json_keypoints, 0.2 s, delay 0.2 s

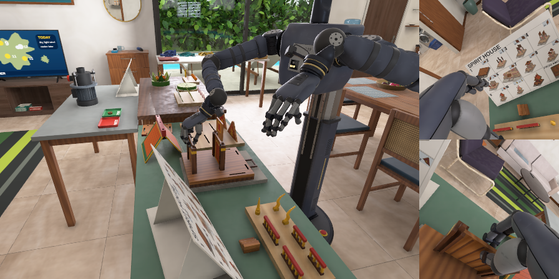R 610 -95 159, 5 -3 -100, 95 -31 6, 1, tips 15 38 124, 24 53 125, 6 53 125, -10 43 56, -22 42 51. L 550 320 382, 0 0 -100, -100 0 0, 96, tips 15 12 123, 21 -106 124, 4 -106 125, -13 -107 122, -28 -104 102. Base. Camera 1028 725 632, -47 -76 -44, -85 52 1
{"right": {"points": [604.4, -90.7, 278.7, 600.5, -91.7, 158.3, 620.2, -98.1, 159.5], "thumb": [15.0, 37.6, 123.7], "index": [24.0, 53.4, 125.0], "middle": [6.3, 53.5, 125.0], "ring": [-9.8, 42.7, 55.9], "little": [-21.8, 41.7, 51.0]}, "left": {"points": [549.7, 319.6, 502.4, 491.7, 319.6, 382.4, 607.7, 319.6, 382.4], "thumb": [15.1, 12.0, 123.1], "index": [21.1, -105.7, 124.2], "middle": [4.0, -106.2, 125.3], "ring": [-12.5, -106.9, 121.6], "little": [-28.1, -104.4, 102.2]}, "base": [0.0, 0.0, 0.000]}

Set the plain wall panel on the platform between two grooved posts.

{"right": {"points": [604.5, -90.6, 275.1, 601.1, -91.6, 154.8, 620.1, -97.8, 155.9], "thumb": [14.5, 36.6, 123.7], "index": [24.0, 53.9, 125.0], "middle": [6.4, 54.0, 125.0], "ring": [-10.0, 42.1, 56.1], "little": [-21.3, 41.3, 51.4]}, "left": {"points": [549.5, 319.7, 502.3, 491.6, 319.7, 382.3, 607.6, 319.7, 382.4]}, "base": [-0.1, 0.0, 0.000]}
